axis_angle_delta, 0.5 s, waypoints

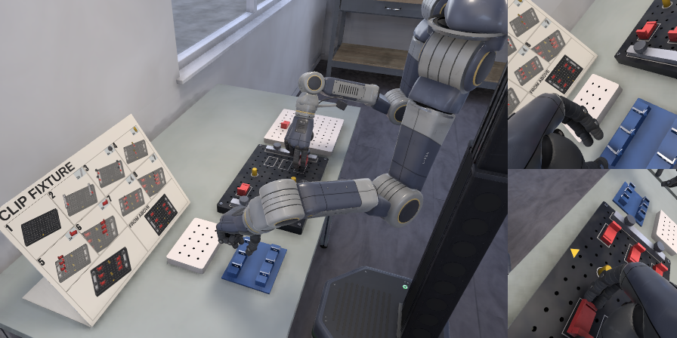R 384 -2 39, 1 -17 -99, 0 99 -17, 41, tips 16 19 124, 24 74 125, 6 75 125, -10 43 56, -22 42 51. L 410 435 81, 0 0 -100, -90 43 0, 20, tips 15 -29 124, 24 -64 125, 6 -64 125, -10 -40 66, -22 -39 59. Base. Camera 196 962 709, 28 -76 -59, -94 -35 1

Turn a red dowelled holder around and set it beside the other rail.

right position: 0.1 0.1 -0.1; rotation: -0.04 -0.99 -0.09 6.3; gripper: 2.6; thumb: 0.2 1.5 -0.2; index: -0.1 -0.8 -0.2; middle: 0.0 -0.6 -0.2; ring: 0.0 0.0 0.0; little: 0.0 0.0 0.0
left position: 0.0 0.0 0.0; gripper: 2.0; thumb: 0.0 0.0 0.0; index: 0.0 0.0 0.0; middle: 0.0 0.1 0.0; ring: 0.0 0.0 0.0; little: 0.0 0.0 0.0
base: 0.0 0.0 0.0
